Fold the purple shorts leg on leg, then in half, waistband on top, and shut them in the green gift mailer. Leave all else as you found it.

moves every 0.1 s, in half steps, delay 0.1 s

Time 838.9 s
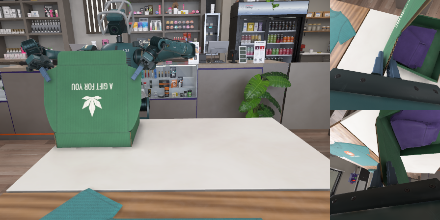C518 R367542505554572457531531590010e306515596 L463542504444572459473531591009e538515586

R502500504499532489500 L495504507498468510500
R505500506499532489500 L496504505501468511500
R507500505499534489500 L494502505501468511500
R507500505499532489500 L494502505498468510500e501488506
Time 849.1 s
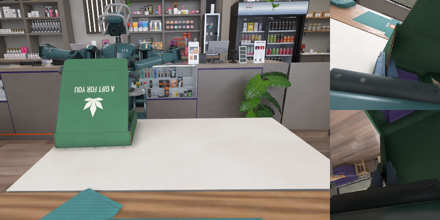C518 R373553527497562422599490489009e312514610 L454555527510530405401492488003e517522606

R501522527497500499500 L498526522488502499500
R501522527497498499500e490506507 L500526521488502499500
R501524527e490508507 L499528519489500501500
R499522523497500499500e490508507 L498526517489500501500
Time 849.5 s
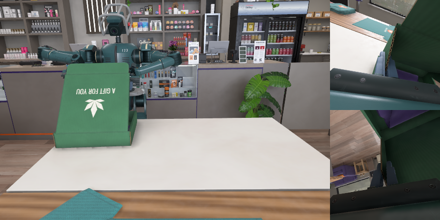C518 R373558533499560420599489490009e309516612 L454559531509519402401491489003e518528606

R500514513 L498518510
R502504504
hold
L499504498501500502500
hold
L499504498
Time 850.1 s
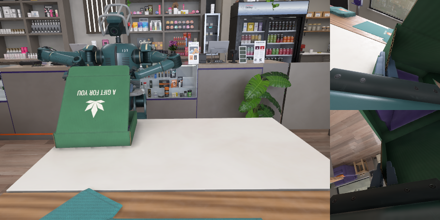C518 R373561536499559419599488490009e308517613 L454562534510515402401491489003e518531606

R502500499499498498507
R505504504497494495500 L499510503498502501500
R506512511494490489512 L499516507494502501500
R508514511493488486500 L498518510493500499500e494510497
R508514511493486486507 L498518510494500501500
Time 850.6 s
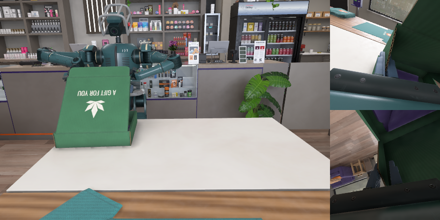C518 R374562537505557418599484495023e305519615 L454563534509512401401490489003e518533606

R508512511492486489500 L497518508494500501500
R507514514492486489500 L498518510494500501500
R507516512492486489500 L497518508493502499500
R502516512493486488500 L497518508493502499500
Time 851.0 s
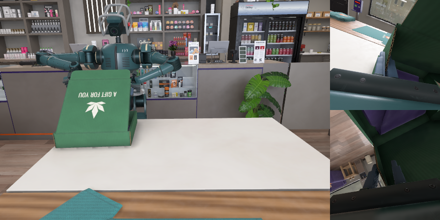C518 R375565540519551416597475506031e300524620 L454567537510505401401489490003e517536606

R500516513493486488500 L497518508494500501500
R500516513492484489500 L499518507494500501500
R502518512492484489500e480554535 L499518507493502499500
R501516511493486488500e484584542 L499516507495502498500
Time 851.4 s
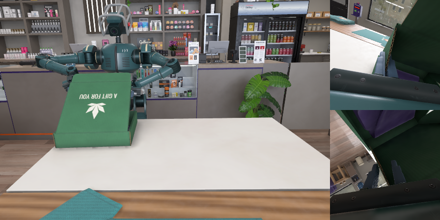C518 R376568542532543416593467518031e295529626 L454570539510499401401489490003e516540606

R498516510493486488500e489582544 L497516506496500500500
R497518511493486490500e492570545 L497518506494500501500
R498518510493486490500e494554539 L497518508493500499500
R498518510492486489500e495538534 L497518508493502499500
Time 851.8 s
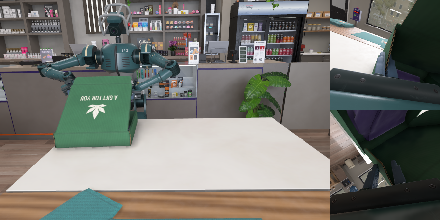C518 R376572545544535418587461530031e292546636 L454574541510493401401489491003e514543606

R499512507494490492500e498522522 L497512504
Re500510509
hold
hold
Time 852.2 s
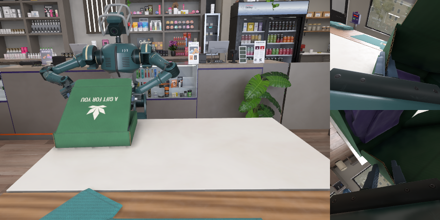C518 R375574546552529420583458538031e292552641 L454576542509489401401489492003e513545606

R491498518
R483492536
R478490541
R478490536
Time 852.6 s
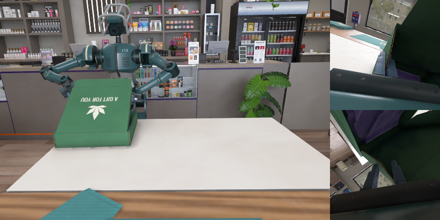C518 R373573550552529420583458538030e290550645 L454576542509489401401489492003e513545606

R476492528e486490537
R477492521502500499500e488492533
R479494516509496495500e487474523
R479494511517492489500e485456515
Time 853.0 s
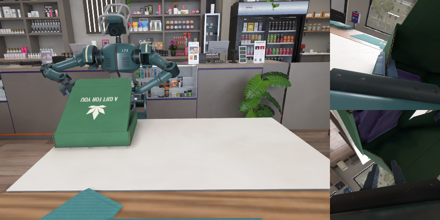C518 R368571557552530420582458538030e286548653 L454576542509489401401489492003e514545606

R478494509519492485500e488454511
R480494508518494486500
R480496506515494490500
R482496505513496491500
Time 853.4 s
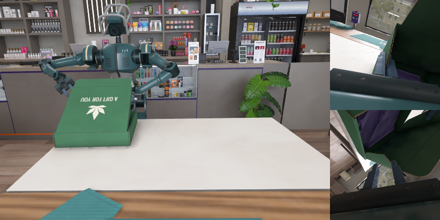C518 R364570559559535427576446536030e283538655 L454576542509489401401489492003e514545606

R484496504513496491500
R485498506513496491500
R485496506517494489500
R485494506519492485500
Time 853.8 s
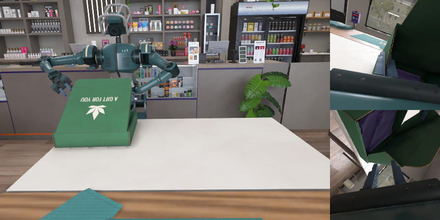C518 R360569560564537433571437532030e282534657 L454576542509489401401489492003e514545606

R488492507521492484500
R494492505521492484500
R498492505523490483500
R502492504524490481500
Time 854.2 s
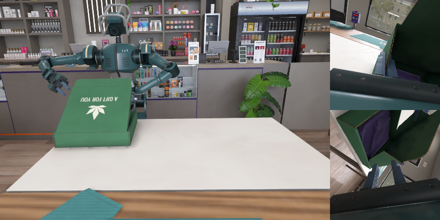C518 R357567562572539443561425526030e282534658 L454576542509489401401489492003e514545606

R504490503526490480500
R505490502525490482500
R504490503525490482500
R504490503525490482500
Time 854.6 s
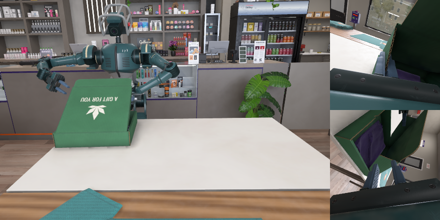C518 R358565563581538456548414515030e283536655 L454576542509489401401489492003e514545606

R504490500525492482500
R504490500525492482500
R504490500525490482500
R505490497525490482500
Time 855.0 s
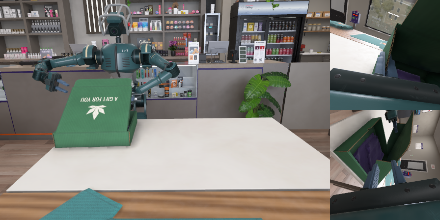C518 R359563563589534469535406500030e285538650 L454576542509489401401489492003e514545606

R505488497525490482500
R507488496525490482500
R507488496525490482500
R507488496525492482500
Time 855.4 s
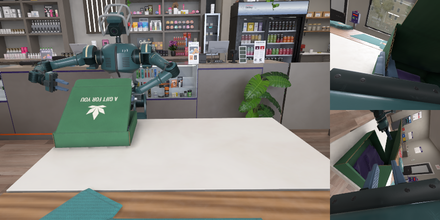C518 R360560562595526482523404484030e287541644 L454576542509489401401489492003e514545606

R509488495525492482500
R510488493525490482500
R511488492524490481500
R511486492524490481500
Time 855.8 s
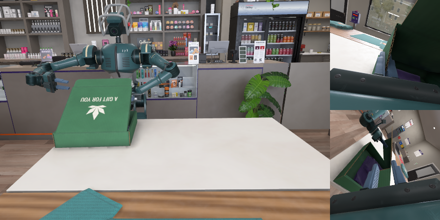C518 R362558561599515493512406467030e290544638 L454576542509489401401489492003e514545606

R511486492525490482500
R512488489525492482500
R507494492517496489500
R504498498
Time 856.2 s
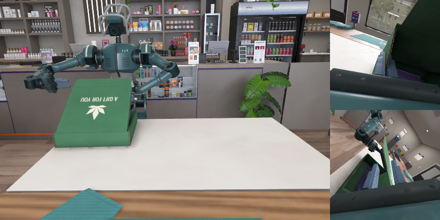C518 R364554559600502502502413451030e295547631 L454576542509489401401489492003e514545606

hold
R500500500
hold
hold
R510498506500500500497
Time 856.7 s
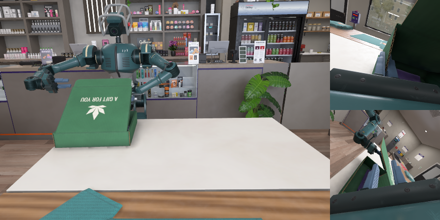C518 R365554559600500503501414449030e295547631 L454576542509489401401489492003e514545606

R520496512
R523496510500500500497
R522498507500500500497
R521500505
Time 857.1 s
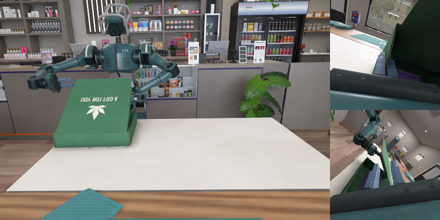C518 R369553561600500503501414449024e295547632 L454576542509489401401489492003e514545606

R522500502500502500497
R521500500
R518500500500500500497
R515502499
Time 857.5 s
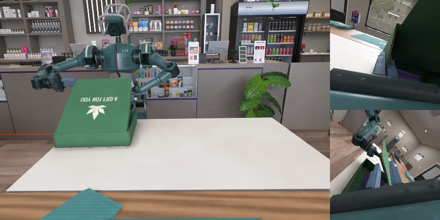C518 R373553562600500502501414449018e295548632 L454576542509489401401489492003e514545606

R511500499500500500497
R504500500e499492498
R500500500500500500497
hold
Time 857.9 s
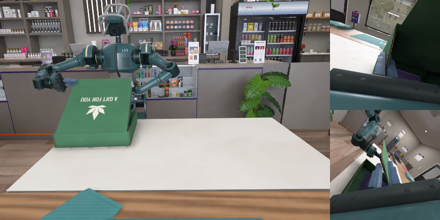C518 R375553562600500502501414449012e295547631 L454576542509489401401489492003e514545606

R500500500500500500497
hold
R500500500500500500497
hold
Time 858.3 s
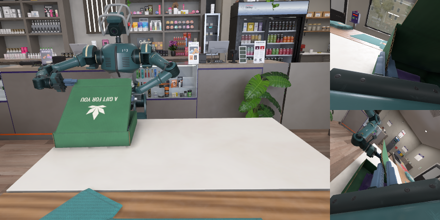C518 R375553562600500502501414449004e295547631 L454576542509489401401489492003e514545606

R500500500500500500497
hold
hold
R500500500500500500507
hold
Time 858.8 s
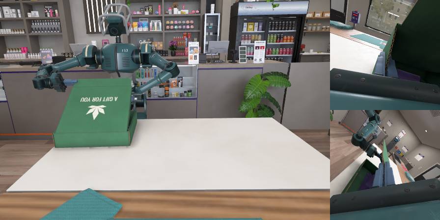C518 R375554562600500502501414449002e295547631 L453576542509490401401489492003e514545606

hold
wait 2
L500502500500498500510
L500502500500498500508
hold
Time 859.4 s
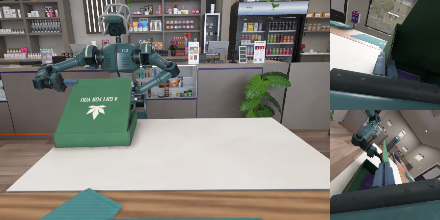C518 R375554562600500502501414449002e295547631 L453576542509489401401489492004e513545605

hold
L500498500498500501509
hold
L500500500500500500500
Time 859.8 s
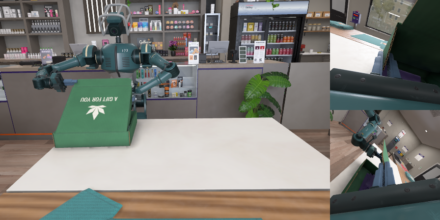C518 R375553562600500502501414449002e295547631 L454576542509489401401489492013e513545605

hold
L499500503
L498500505
L499502514
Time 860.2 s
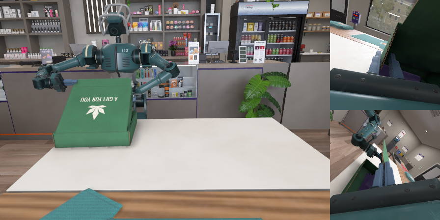C518 R375553562600500502501414449002e295547631 L454577542509489401401489492020e513545606

L496502527e500502500
L495504541e498506501
L493506551e504526512
L495508555e511538521
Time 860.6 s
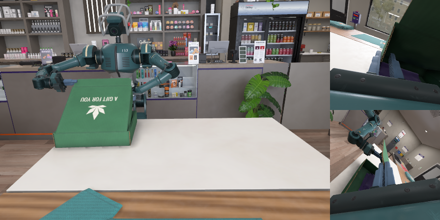C518 R375553562600500502501414449002e295547631 L453577549509489401401489492020e513546606

L497506549e515538524
L503500539504500500500e518522522
L514494527511502499500
R501504502494500501500 L528486519513504500503
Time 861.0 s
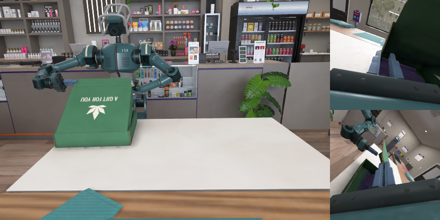C518 R375553562600500502501414449002e295547631 L453578559509492401401489492020e517553611

R502510504484500499500 L538480516515504499500
R501514506479500500500 L538474512517504498500
R501516506478500500500 L531474507517504498500
R500518509473500501500 L520472503517504498500
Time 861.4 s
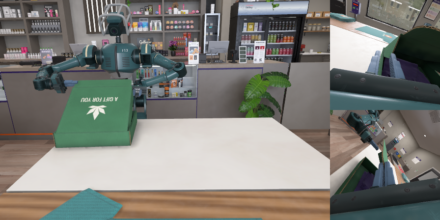C518 R375555563600500502501409459002e295548632 L460573562506504400401491494023e527547617

R499518507468500499500 L508472503520504496500e523458513
R501518506466500500500 L500472500525506496503e518452509
R501520506466500500500 L497468499526506498500
R500520504463500499500 L497466499526506498505
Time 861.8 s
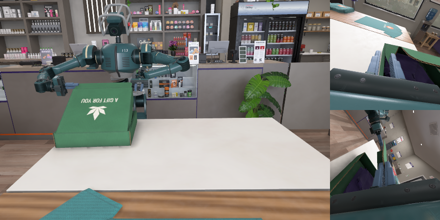C518 R375560565600500503501402480003e295551633 L462567562502521402400495497026e533537621

R500520504463502499507 L497466499527506495500
R500520504463502499500 L497470499527506495500
R501518502463502499500 L497476499526506498500
R500520500463500499507 L496482502526506498500
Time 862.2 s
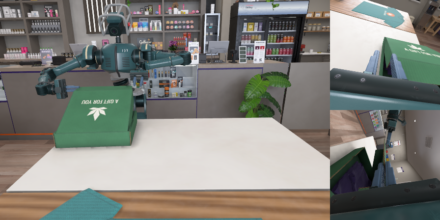C518 R375564566600500502500400506005e295554635 L461559562498540408400498501028e536528623

R501524502463500499500 L498488501526506498500
R501524502462502500500 L495496498525506496504
R500524500462502500507 L486504496525506496500
R500524500463502499500 L477506494523504497500e477476474
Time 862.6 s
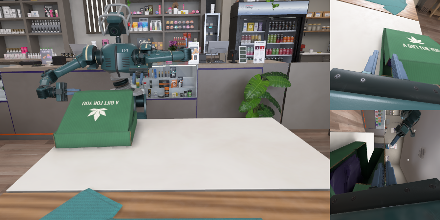C518 R375569566600500503499405533007e297557635 L460557562495556418400500506032e536522624

R500522500463500499500 L469506492523504497500
R499522498462500500500 L460508489523506497504
R501524497462502500500 L454508486523506497500
R501524497462502500500 L450506483521506498500
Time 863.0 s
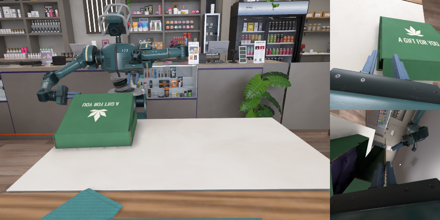C518 R375574566600500503498417556007e299561635 L452559560493570429400501510036e530518618

R500522496462502500500 L450506486521506498500
R502520495463502499500 L451508488523504497504
R501520493463500499500 L453508488523504497500e453484466
R501520493463500499500 L460508489517506498500
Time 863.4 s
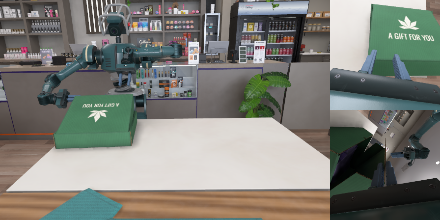C518 R375579565600500503498436576007e301565635 L441560557493582443401501514040e520515608

R502518495463502499500e507508496 L465508489511504499500
R501516493464502501500 L466510491509502500500
R500514491462502502500 L469514492506502499500
R501514493466500500500 L470518491506502499500
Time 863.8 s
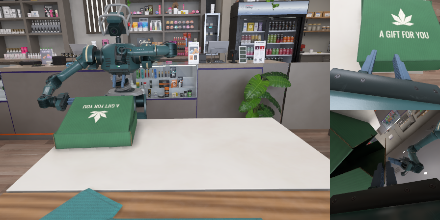C518 R375582564600500502498458591007e303567634 L433562555492587451401500516040e511514603

R500514496475500500500 L470520491506502499500
R501512497479500500500 L471522493504502500500
R501512497480502501500 L472524494504500500500
R501512497480502501500 L472526494506500499500
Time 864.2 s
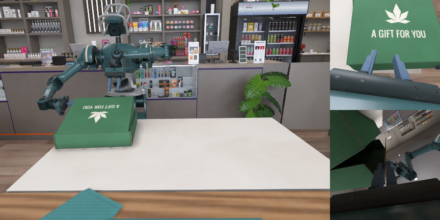C518 R375585563600499503497475597007e306569633 L427567553492589455402500518040e504516599

R501512497480500501500 L474526493506502499500
R501508497485500501500 L481520494504502500500
L492508497
hold
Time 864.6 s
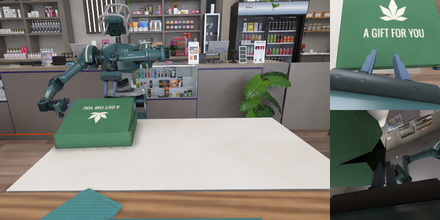C518 R375587562600500502498485599007e307571633 L422572552492591458402500518040e498519596

L500500500
hold
R500500500496500500504
R501502497496498500500
R502502495496498500500
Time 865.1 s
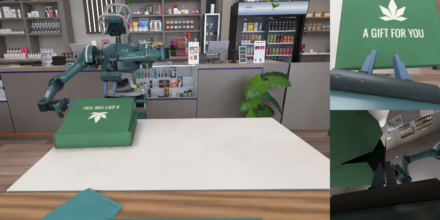C518 R375587562600500502498486599006e307571633 L422572552492591458402500518040e498519596

R502502495494498501504
R502502495
R502504495495498498504
R503506496493498499500
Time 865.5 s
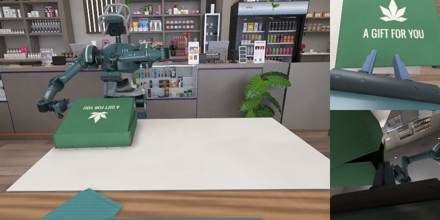C518 R375588561600500504496488599003e308571631 L422572552492591458402500518040e498519596

R503506496491500500504
R501506497491500500500
R501508497491500500500
R500508496491500500500
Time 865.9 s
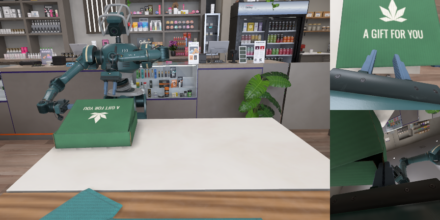C518 R376589560600500504496493600002e310572630 L422572552492591458402500518040e498519596

R501506497491500500500
R501502497493500499500
hold
R500500500496500500500
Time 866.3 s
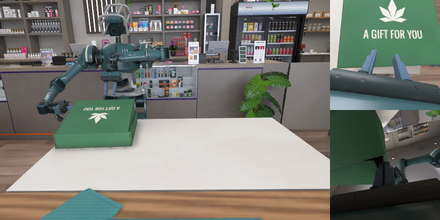C518 R376590560600500504496497600002e311572630 L422572552492591458402500518040e498519596

hold
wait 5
R499502503 L496508502504500500500
R499506503496500500500 L493514504508500498500
R499510503 L492518506508500498500
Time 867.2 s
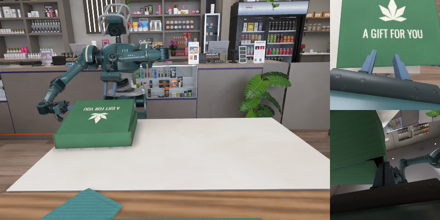C518 R376591560600500504496498600002e311572630 L421573552492591460402500518040e498519596

R499510503496500500500 L492518506508500498500
R501510502494500501500 L493516504508498498500
R501510502 L493516504508498498500
R501510502496500500500 L496516505508500498500e489502497
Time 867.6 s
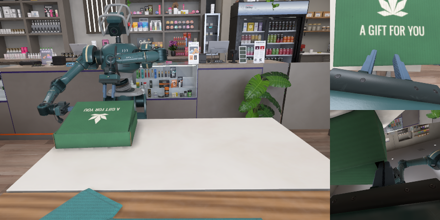C518 R376593560600500504496500600002e311573630 L419577553494594466402500517040e495521595

R501510502496500500500 L496516505509500500500e492502497
R499510503 L497514504509500500500
R499512503 L499516503508500498500
R499510503 L499516503506498499500
